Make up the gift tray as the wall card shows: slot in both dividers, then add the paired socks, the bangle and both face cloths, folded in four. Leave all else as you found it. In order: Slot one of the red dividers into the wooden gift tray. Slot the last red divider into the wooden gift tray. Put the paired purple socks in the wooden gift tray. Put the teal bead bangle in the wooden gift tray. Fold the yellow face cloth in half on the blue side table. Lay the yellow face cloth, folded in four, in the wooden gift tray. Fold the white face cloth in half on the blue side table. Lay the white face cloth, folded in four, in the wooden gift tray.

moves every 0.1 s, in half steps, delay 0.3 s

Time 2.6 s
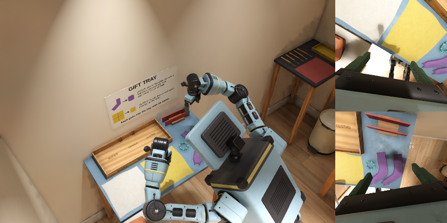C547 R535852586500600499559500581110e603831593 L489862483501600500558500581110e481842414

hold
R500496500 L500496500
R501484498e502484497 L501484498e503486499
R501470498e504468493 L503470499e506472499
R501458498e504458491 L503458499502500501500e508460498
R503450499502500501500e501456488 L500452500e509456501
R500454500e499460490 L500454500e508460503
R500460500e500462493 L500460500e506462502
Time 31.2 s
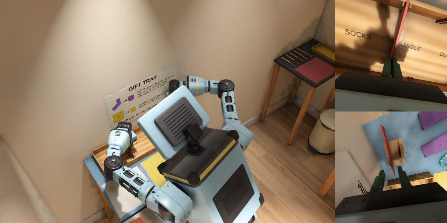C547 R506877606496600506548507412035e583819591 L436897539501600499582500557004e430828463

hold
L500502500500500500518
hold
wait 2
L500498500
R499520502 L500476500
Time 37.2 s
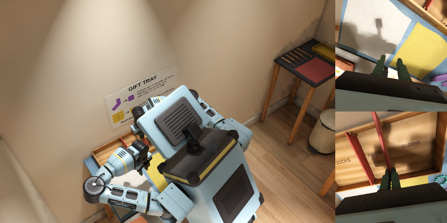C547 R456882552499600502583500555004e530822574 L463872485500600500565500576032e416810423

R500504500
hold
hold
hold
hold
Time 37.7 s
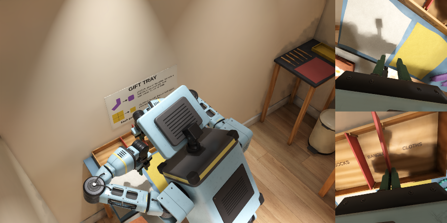C547 R456885552496600507583499555004e530823574 L463872485500600500565500576032e416810423

R499504502
R497508501
R497510501
R500510500
R501508498
R501508498
R502508497
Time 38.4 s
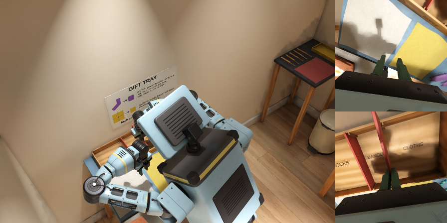C547 R455886552496600507583499555004e529823573 L463872485500600500565500576032e416810423

R502510497
R500510500498500499500
R500512500495500497500
R500510500493500496500
R500510500493500496500
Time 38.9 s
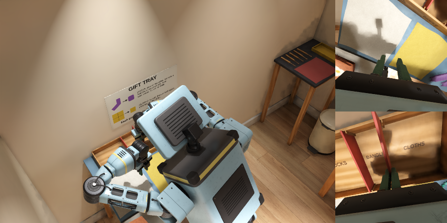C547 R456889552496600508583499555004e529825574 L463872485500600500565500576032e416810423

R499512502495500497500
R499512502497500498500
R499510502497500498500
R499510502497500498500
R499512502
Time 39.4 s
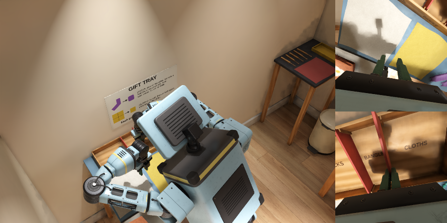C547 R456892552500600502583499556004e529827573 L463872485500600500565500576032e416810423

R500512500
R500512500
R500510500
R500510500
R500512500
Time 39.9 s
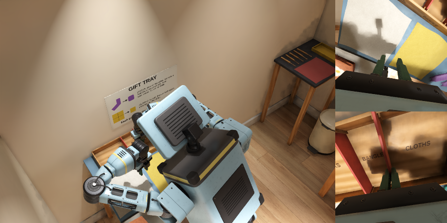C547 R455895552501600500583499556004e528829572 L463872485500600500565500576032e416810423

R500512500
R500510500
R500508500
R500510500
R500512500
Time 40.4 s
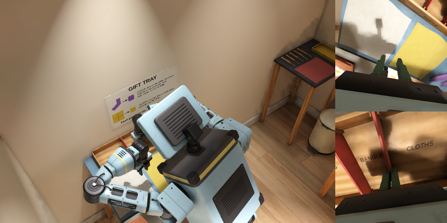C547 R455898552501600500583499556004e528831572 L463872485500600500565500576032e416810423

R500500500500500500500
hold
hold
hold
hold
hold
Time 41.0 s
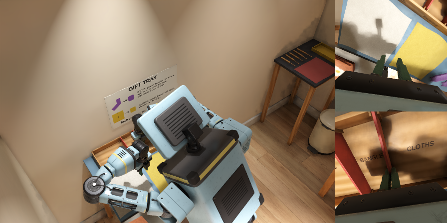C547 R455898552501600500583499556004e528831572 L463872485501600500565500576032e416810423

R500500500500500500518 L519504522500506500500
R500496500 L540510544500512500500
R500474500 L557512562500518500500
R502446501 L562514568500520500500
R508428503500498500500 L566514571500520500500e537502602
R515428503500492500503 L566514571500520500500e542500596
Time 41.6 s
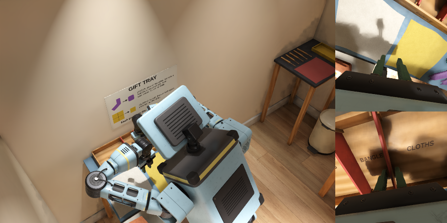C547 R455898552501600500583499556022e528831572 L469873491500600500569500572032e417810430

R515450503500472500500 L565514572500520500500e548506593
R511478502500452500500 L566516573501520498500e550510584
R511496502500442500500 L565516572501520498500
R512496503500440500505 L563514571502520501500
R512494503500440500500 L559512563502518501500
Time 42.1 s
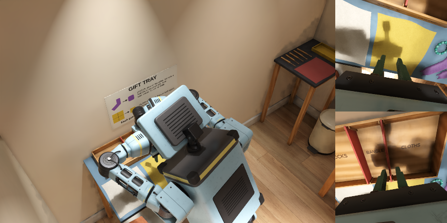C547 R458882553501600500574499567025e531823574 L486877510500600499582500558032e428811456

R513498502500442500500 L548512551501514498500
R513500502500448500500e516494508 L526506529501508498500
R512500501500456500500
R507500500500474500500
R503502499500490500505
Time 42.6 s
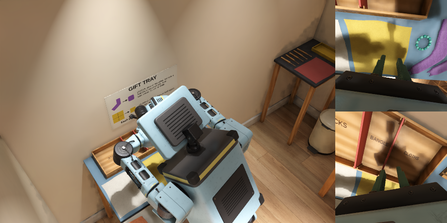C547 R461881553500600500529500596030e534824577 L501881526501600499590500544032e442815475

hold
hold
hold
R500500500500500500505
hold
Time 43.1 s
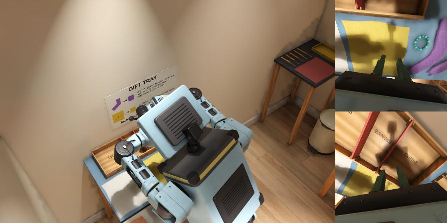C547 R462881553500600500512500599030e535823578 L502881527501600500590500544032e444815476

R500500500500500500497
hold
hold
B500500497
B500500489
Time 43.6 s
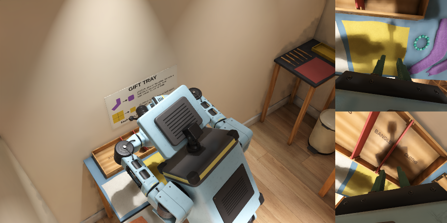C547 R462881553500600500512500599032e535823578 L502881527501600500590500544032e443815476

B500499476
B500499463
B499499452
B499499443
B499499435
B500499428
